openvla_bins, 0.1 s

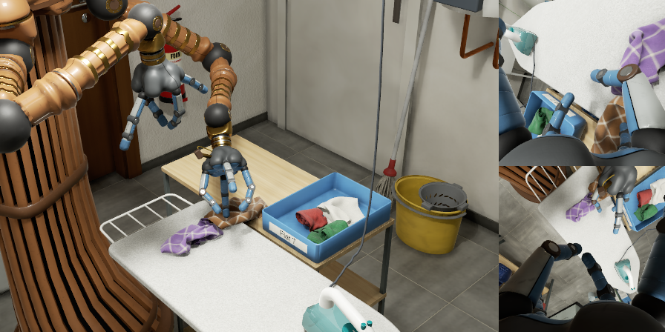R -210 -112 1771, 11 79 61, 78 31 -54, 6, tips 0 -13 178, 146 0 157, 1 12 177, -146 0 157. L -56 118 2006, 14 94 -30, -99 10 -14, 50, tips 0 35 179, 139 0 161, 0 -35 179, -139 -1 162. Base. Camera 2124, -2 -86 -52

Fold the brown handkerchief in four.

129 138 135 128 121 126 48 128 121 127 128 128 128 128 132 128 128 128 128 129 123 124 131 124 127 65 128 128 128 128 128 128 128 128 128 129 129 128 128 128 128
